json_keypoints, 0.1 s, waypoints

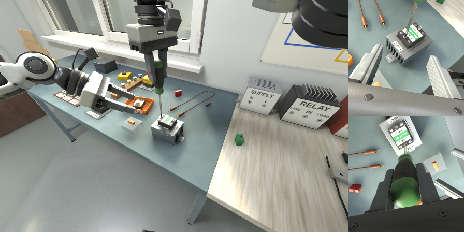R 460 92 244, 0 0 -100, -78 63 0, 29. L 429 181 164, 28 -76 -59, -94 -35 0, 64. Base. Head 6 42. Camera 122 9 398, 74 8 -67, 11 -99 0
{"right": {"points": [459.5, 92.2, 364.4, 478.7, 76.4, 244.5, 440.6, 107.1, 244.4]}, "left": {"points": [395.5, 272.4, 234.7, 389.9, 166.7, 164.2, 468.9, 195.9, 164.5]}, "base": [0.0, 0.0, 0.000], "head": [0.108, 0.734]}

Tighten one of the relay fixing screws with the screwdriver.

{"right": {"points": [459.6, 93.9, 360.5, 466.4, 75.6, 240.5, 452.7, 111.3, 240.4]}, "left": {"points": [397.2, 273.6, 233.9, 390.6, 168.0, 163.4, 469.8, 196.4, 163.6]}, "base": [-0.3, 0.0, 0.000], "head": [0.116, 0.729]}
